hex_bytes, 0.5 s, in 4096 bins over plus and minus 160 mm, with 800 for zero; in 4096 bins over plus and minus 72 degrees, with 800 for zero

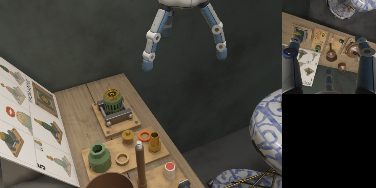R 62 234 427, 0 100 0, 20 0 -98, 142, tips 0 -82 147, 71 41 147, -71 41 147. Base. Camera 580, -3 63 78, 100 5 0

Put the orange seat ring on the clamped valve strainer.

78F77C87E8007FF7C71B78008A180177C7B18008847B1800800800800
